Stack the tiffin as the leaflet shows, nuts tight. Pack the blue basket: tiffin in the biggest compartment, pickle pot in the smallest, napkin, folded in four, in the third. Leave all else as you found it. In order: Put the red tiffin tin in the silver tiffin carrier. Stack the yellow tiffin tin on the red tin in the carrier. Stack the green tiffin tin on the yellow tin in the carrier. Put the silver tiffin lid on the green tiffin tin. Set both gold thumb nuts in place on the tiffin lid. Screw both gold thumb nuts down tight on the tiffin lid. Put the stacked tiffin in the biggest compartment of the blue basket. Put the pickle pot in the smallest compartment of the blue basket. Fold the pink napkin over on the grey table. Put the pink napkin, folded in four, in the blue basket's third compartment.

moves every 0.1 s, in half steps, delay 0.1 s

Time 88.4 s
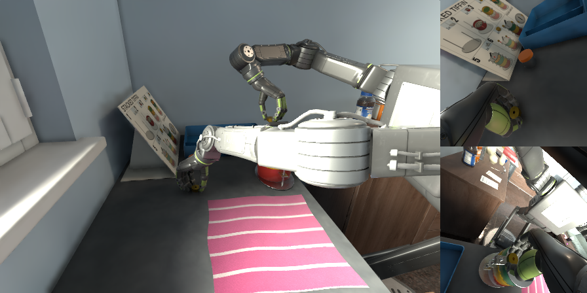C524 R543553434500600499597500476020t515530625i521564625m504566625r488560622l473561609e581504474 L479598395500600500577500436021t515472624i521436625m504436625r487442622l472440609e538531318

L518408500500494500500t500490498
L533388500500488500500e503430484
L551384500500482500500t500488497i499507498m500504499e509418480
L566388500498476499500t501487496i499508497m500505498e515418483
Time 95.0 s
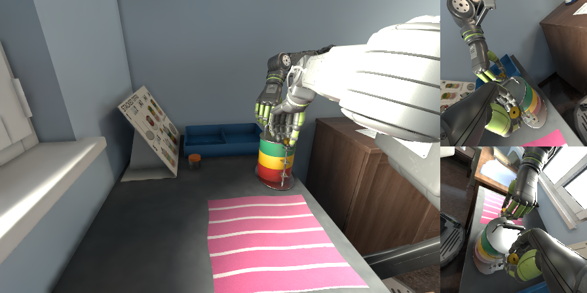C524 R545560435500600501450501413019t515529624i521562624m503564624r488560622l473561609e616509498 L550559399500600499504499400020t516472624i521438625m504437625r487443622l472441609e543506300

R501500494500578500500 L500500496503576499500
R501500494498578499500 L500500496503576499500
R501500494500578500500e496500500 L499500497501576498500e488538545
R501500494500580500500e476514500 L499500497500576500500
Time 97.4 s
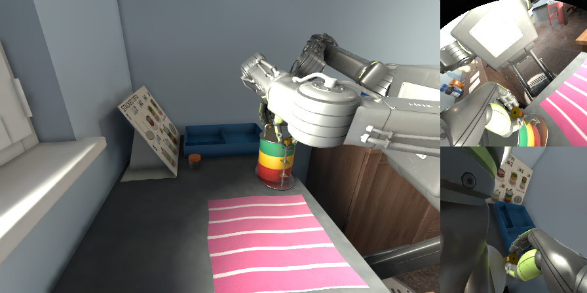C524 R544559434500600500423500564023t515529624i521565625m503568625r488561622l473562609e598498486 L549559398500600500400500507023t516474625i521436626m504436626r487442622l472440609e540522333

Rt500492500m500507500r500510500l500511500 L501498498t499507500i500489500m500492500r500486500l500490500
Rm501503500r500510500l500510500 Lt499504500i500493500r500490500l500490500
Ri500502500m501500500 Lr500493500l500492500
R501498498 Lt500499500
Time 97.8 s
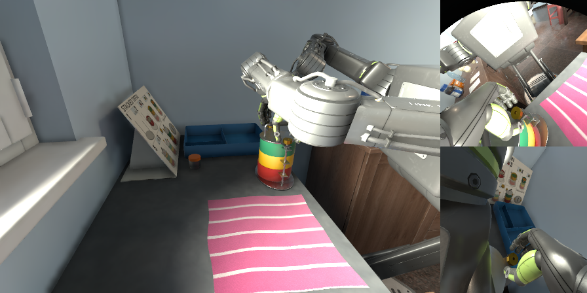C524 R544559434500600500423500564037t515521624i521572625m504574625r488572622l473574609e598498486 L549559399500600500400500507038t515480624i521426626m504427625r487429622l472428609e540522334

Li500501500
R501496498499488497500 L502494496499488502500
R501492498496448494500 L504490497498448508500
R504490497495410491500 L504486500498412510500e491480421
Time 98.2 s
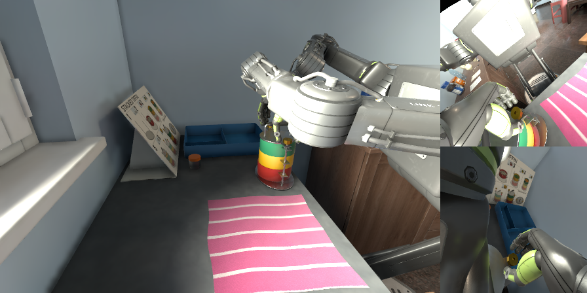C524 R543558434501600499418501557037t515521624i521573625m504574625r488574622l473575609e599498487 L549558398499600499400499499037t515479624i521427626m504427626r487427622l472425609e540521333

R505488498496396494500 L505486498499400506500
R504488497498398499500 L505488498499400502500
R501490498499402502500e552532526 L503494499500404500500
R503496499499406502500 L500498500500408500500
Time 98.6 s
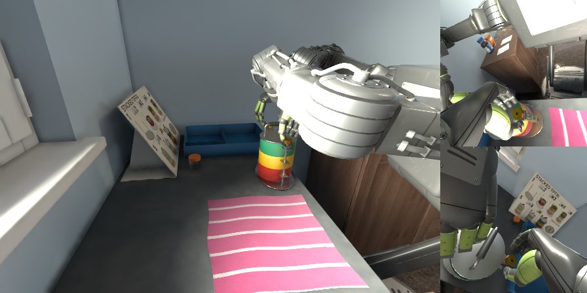C524 R544557434506600501401506487037t515521624i521573625m504574625r488574622l473575609e613507497 L549556399496600495426494433037t515479624i521427626m504427626r487427622l472425609e539518316

R503496499499408502500 L501498498500410500500e515448445
R503498499500408500500 L503498499499410502500e523424456
R502498501502408501500 L503498499499410502500
R504498500501410503500 L503498499502412501500
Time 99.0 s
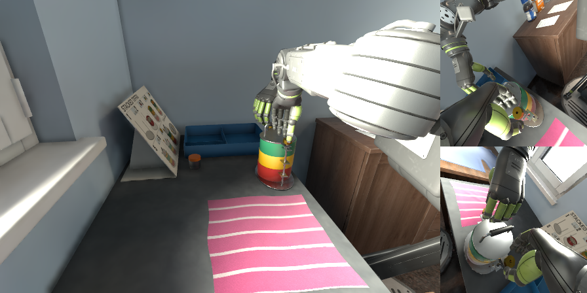C524 R544556435504600504432506427037t515521624i521573625m504574625r488574622l473575609e617512499 L549556399499600493484493402037t515479624i521427626m504427626r487427622l472425609e542507304

R503498499499412502500 L500496500502416501500e532420506
R503498499500414500500 L500498500500416500500
R502498501500410500500 L500498500500412500500
R502498501500408500500 L501498498500410500500
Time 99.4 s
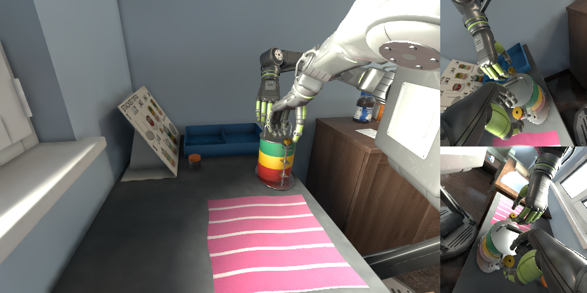C524 R544556435500600505490505401037t515521624i521573625m504574625r488574622l473575609e608514496 L549556399502600494545494411037t515479624i521427626m504427626r487427622l472425609e548490305

R502498501502402501500 L501498498500404500500
R502498501502394501500e426496454 L500498500500394500500e536448588
R500498500502388501500 L500498500499388502500
R500498500502386501500e434496447 L501498498499388502500
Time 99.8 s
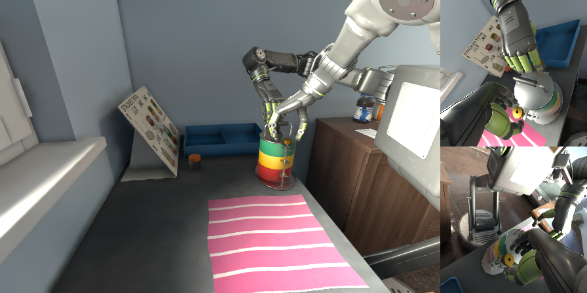C524 R544556436497600504561505421037t515521624i521573625m504574625r488574622l473575609e594515489 L549556399505600498593494464037t515479624i521427626m504427626r487427622l472425609e555478319

R500498500502384501500e444472445 L501498498499386502500e506518587
R501498498502386501500e460436444 L501498498499388502500e471562575
R498496499503416499500e478436457 L502500496500418500500e466564548
R500496500501462498500 L502500496500462500500
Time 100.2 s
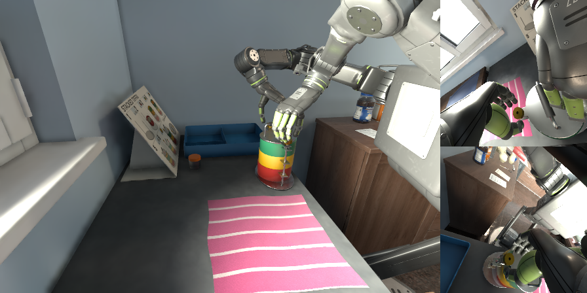C524 R544556436494600500599506491037t515521624i521573625m504574625r488574622l473575609e582509477 L549556400504600502590495543037t515479624i521427626m504427626r487427622l472425609e557481337

R503498499500492500500
hold
Rt500502500m500499500r500498500l500499500 Lt500499500i500502500m500502500r500502500
R502500496t500511500i500489500m500489500r500489500l500489500 L501500498501500498500t500489500i500506500m500511500r500506500l500511500e494510499
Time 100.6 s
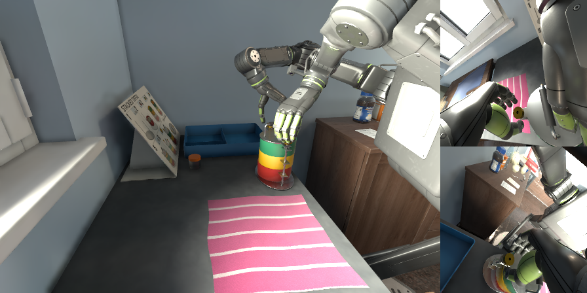C524 R544556436495600500600505500037t515521624i521573625m504573625r488574622l473575609e581505475 L549556400504600502586496551037t515479624i521427626m504427626r487427622l472425609e555485340

R503504499t500505499i500499500m500499500r500495500l500495500e503492499 L501502498m500508500e487518499
R504506500502498501500t500504500i500497500m500496500r500495500l500496500e504486497 L501504498t500496500i500506500m500506500r500506500l501504500e487520499
R503504499t500503500i500496500m500495500r500496500l500497500e504488497 L503506499t500497500i500506500m500503500r500506500l501502500e487520500
R504504497t500502500i500496500m500495500l500496500e501494498 L503504499t500497499i500502499m500502499r500507500l500504500e489520499
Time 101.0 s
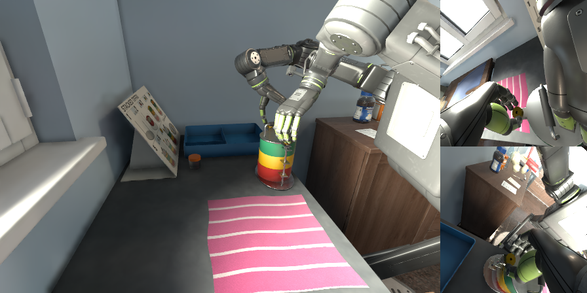C524 R544558436494600500600506501026t515527624i521568625m504568625r488567622l473569609e581503475 L549557400505600502586495551020t515471624i521434626m504436626r487434622l473433610e553487340

Rt500497500i500496500m500495500 L503502499t501493498i499503499m500502499r500506500e489518499
R503502499500530500500t500503500i499500500m500500499r500497499l500496500 L503502499501530498500m500502499e479524479
R503500499500576500500t500509498i499497499m500500499l500497500 L503502499503578499500i500504499m500503499r500503500l500502500
R502500496500604500500t501515496i500495498m500499499r500498500 L503502499503608499500t500496499i500505499m500504499
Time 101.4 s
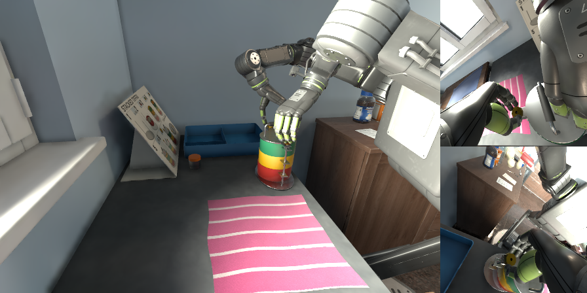C524 R545558436494600501599506485023t515527624i521565625m504564625r488562622l472563609e582502475 L549557400506600502593494537017t516468623i521435625m504437625r487440622l472438610e550492338

R504498495497612501500t502512497 L504502500503618499500t500496499i500503499m500503500
R504498495497614501500t503512497m500497500e567506556 L506502501501620498500e478530401
R504498495500614500500i499495499 L507502499503620499500t500495499
R504498495500608500500e575500546 L505502498503614499500
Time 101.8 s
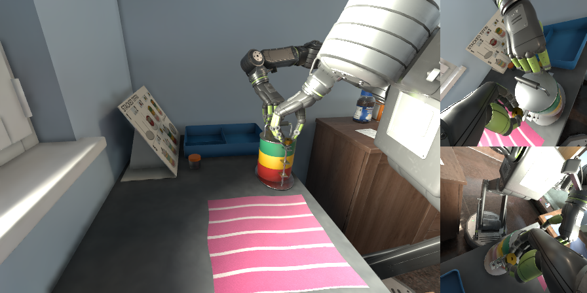C524 R545558436497600505555506417021t514529624i522564625m504564625r488561622l473562609e593505485 L549557400506600497588493454016t516468624i521436625m503438625r487442622l472439610e545496319

R503498495497600501500 L506502496502604501500
R503498495497594501500e569498532 L505502498503598499500
R504498495499590502500 L505502498503594499500
R503498495500588500500 L504502495503592499500
